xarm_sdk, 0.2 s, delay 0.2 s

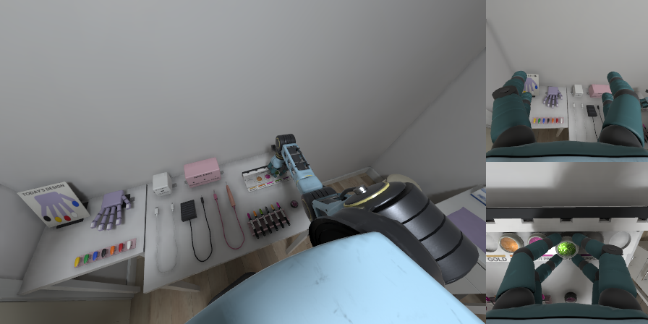R 454 -469 843, 2 -1 -100, -23 -97 1, 14, tips 19 -15 131, 19 15 131, -19 15 131, -19 -15 131. L 439 316 1330, 88 -31 -37, -27 -95 14, 112, tips 19 66 131, 19 -66 131, -19 -66 131, -19 66 131. Base. Head -33 50. Camera 120 -42 1535, 54 -35 -77, -54 -84 0
right.set_servo_cartesian([454.5, -469.0, 842.7, 179.5, -1.5, -13.4])
right.set_gripper_position(108)
right.move_thumb(18.8, -15.2, 130.8)
right.move_index(18.6, 15.2, 130.8)
right.move_middle(-18.6, 15.1, 131.2)
right.move_ring(-18.6, -15.3, 131.2)
left.set_servo_cartesian([438.6, 316.2, 1330.4, 158.8, -66.8, 3.5])
left.set_gripper_position(850)
left.move_thumb(18.6, 66.1, 131.0)
left.move_index(18.6, -66.1, 131.0)
left.move_middle(-18.6, -66.1, 131.0)
left.move_ring(-18.6, 66.2, 131.0)
base.move(0.0, 0.0, 0.0)
head.move(-32.6, 49.8)

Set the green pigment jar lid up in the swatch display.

right.set_servo_cartesian([455.4, -468.9, 827.7, 180.0, -0.2, -13.4])
right.set_gripper_position(2)
right.move_thumb(18.1, -12.6, 129.7)
right.move_index(18.6, 11.9, 129.6)
right.move_middle(-18.6, 10.9, 129.8)
right.move_ring(-18.6, -12.4, 130.4)
left.set_servo_cartesian([436.4, 316.6, 1331.0, 158.7, -66.8, 3.6])
base.move(-0.1, 0.1, 0.0)
